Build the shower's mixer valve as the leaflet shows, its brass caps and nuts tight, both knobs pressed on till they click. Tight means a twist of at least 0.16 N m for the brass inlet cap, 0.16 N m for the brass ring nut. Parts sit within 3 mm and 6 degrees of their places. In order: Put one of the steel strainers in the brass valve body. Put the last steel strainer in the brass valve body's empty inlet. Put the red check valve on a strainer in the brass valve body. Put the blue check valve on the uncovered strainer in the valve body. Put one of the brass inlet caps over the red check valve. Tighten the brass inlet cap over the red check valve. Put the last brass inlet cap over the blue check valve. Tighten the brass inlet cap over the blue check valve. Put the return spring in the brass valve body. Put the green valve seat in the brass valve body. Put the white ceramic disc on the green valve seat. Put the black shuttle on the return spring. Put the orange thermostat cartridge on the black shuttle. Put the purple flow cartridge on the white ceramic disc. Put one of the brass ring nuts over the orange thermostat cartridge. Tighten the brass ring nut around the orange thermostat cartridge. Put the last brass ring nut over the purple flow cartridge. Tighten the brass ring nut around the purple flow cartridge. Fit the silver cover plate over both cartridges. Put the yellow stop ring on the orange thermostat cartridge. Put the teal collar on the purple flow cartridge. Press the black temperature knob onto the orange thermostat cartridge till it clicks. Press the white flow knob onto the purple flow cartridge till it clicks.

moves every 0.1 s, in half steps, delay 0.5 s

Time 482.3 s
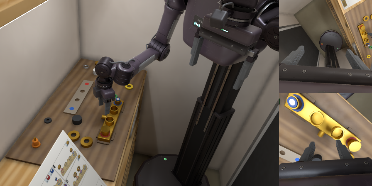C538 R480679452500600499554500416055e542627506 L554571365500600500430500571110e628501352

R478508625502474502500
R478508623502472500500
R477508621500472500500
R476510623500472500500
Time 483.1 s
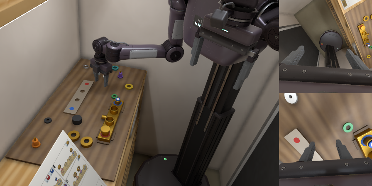C538 R470683503500600500581500441055e556627504 L554571365500600499430500571110e628501352

R478508623502478502500
R479508620502482502500
R479508616500484500500
R482510600500488500500
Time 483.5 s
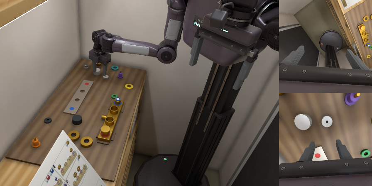C538 R465685530500600500591500459055e549627501 L554571365500600500430500571110e628501352

R488514572502492502500
R494512541502496502500
R500504514
hold
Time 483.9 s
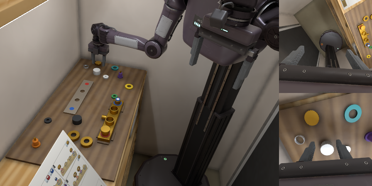C538 R459687560501600500597499475055e532624509 L554571365500600499430500571110e628501352

hold
R502498500
R502504500
R502514500
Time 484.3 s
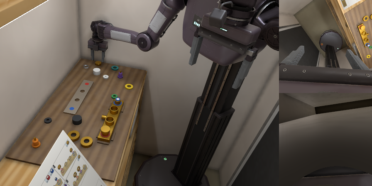C538 R457690570500600500598500479055e526622514 L553571365500600499430501571110e628501352

R504522499
R504524501
R504520499
R502514500
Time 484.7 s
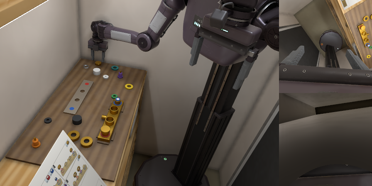C538 R457691570500600500598500479055e526621514 L554571365500600499430500571110e628501352

R502508500500500500472
hold
hold
hold
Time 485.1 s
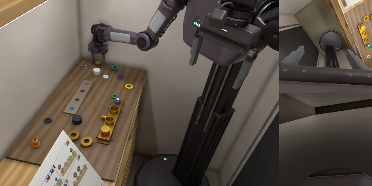C538 R457695570500600500598500479055e525621514 L554571365500600499430501571110e628501352

hold
hold
hold
hold
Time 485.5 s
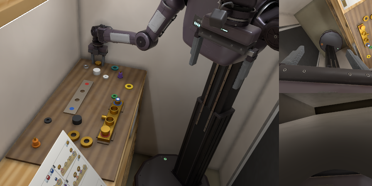C538 R457697570500600500598500479055e524621514 L554571365500600499430501571110e628501352

hold
Re487496496
Re476492491
Re472490490
R502498500e469488493
Re467484493
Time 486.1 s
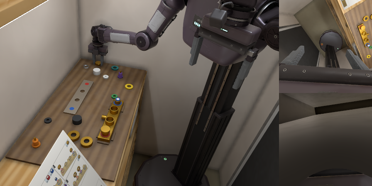C538 R457697570500600500598500479038e524621514 L554571365500600499430501571110e628501352

Re465482493
Re461480494
Re461478496
Re461474496
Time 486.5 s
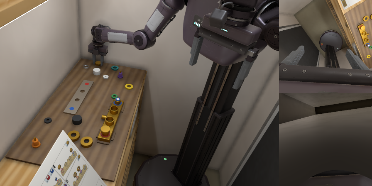C538 R457697570500600500598500479038e520620512 L554571365500600499430501571110e628501352

R503482495500492500500
R508460487500482500500
R517450465502460502500
R529456435505436505500
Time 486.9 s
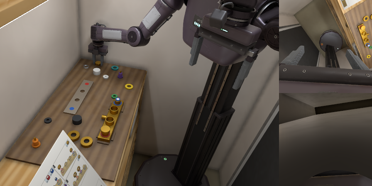C538 R457697570500600500598500479038e512616511 L554571365500600499430501571110e628501352

R534470414505418503500
R535482410502408502500
R536490414502404500500
R532492418502402498500
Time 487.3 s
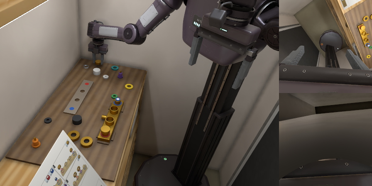C538 R457693569500600500599500485038e510614509 L553571365500600499430501571110e628501352

R531494423502402498500
R532494427502402500500
R532492427502400500500
R530492429504400497500
